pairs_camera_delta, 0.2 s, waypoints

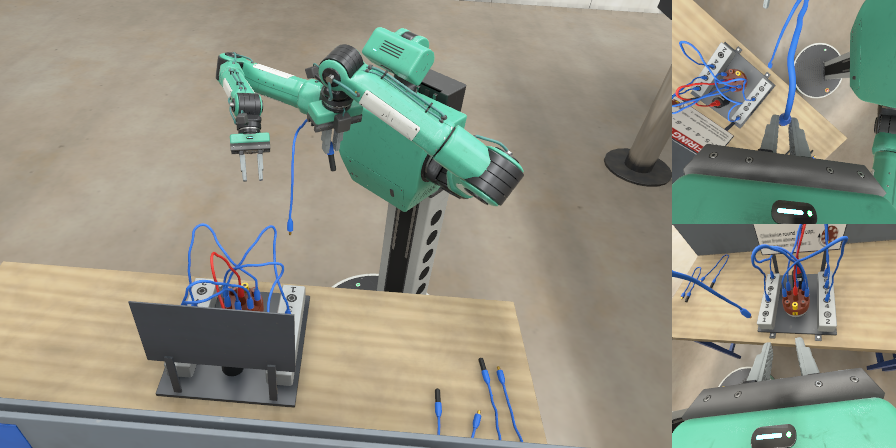R -237 -135 1508, 9 99 -10, -99 7 -14, 34. L -11 -178 1212, -10 63 77, 89 -28 35, 15. Base. Camera 1219, 4 -75 -66

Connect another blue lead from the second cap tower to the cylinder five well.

R: position x=+0 y=+0 z=+0 rotation rx=+0.0 ry=+0.0 rz=+0.0 | L: position x=-14 y=+0 z=-5 rotation rx=+0.2 ry=+0.1 rz=+0.9 grip=-15 | base forward=+0 left=+0 turn_left=+0.0
